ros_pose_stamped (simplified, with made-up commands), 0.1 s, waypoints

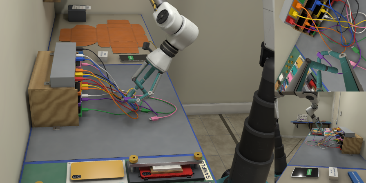R 566 -136 972, 55 -17 -82, -78 24 -58, 39, tips 0 53 154, 12 2 199, -12 2 198. Base. Camera 1068 762 1596, -44 -74 -50, -87 48 5
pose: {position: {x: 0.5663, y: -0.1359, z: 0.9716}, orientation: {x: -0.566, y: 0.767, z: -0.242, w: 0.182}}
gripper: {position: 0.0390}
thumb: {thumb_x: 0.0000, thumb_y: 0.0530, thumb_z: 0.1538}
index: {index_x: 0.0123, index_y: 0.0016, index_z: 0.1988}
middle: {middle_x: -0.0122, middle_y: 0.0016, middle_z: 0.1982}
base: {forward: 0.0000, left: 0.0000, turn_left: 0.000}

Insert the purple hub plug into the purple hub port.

pose: {position: {x: 0.5223, y: -0.2285, z: 1.0305}, orientation: {x: -0.444, y: 0.844, z: -0.264, w: 0.142}}
gripper: {position: 0.0244}
thumb: {thumb_x: 0.0000, thumb_y: 0.0532, thumb_z: 0.1536}
index: {index_x: -0.0056, index_y: 0.0003, index_z: 0.1923}
middle: {middle_x: 0.0056, middle_y: 0.0003, middle_z: 0.1924}
base: {forward: 0.0005, left: 0.0001, turn_left: 0.000}
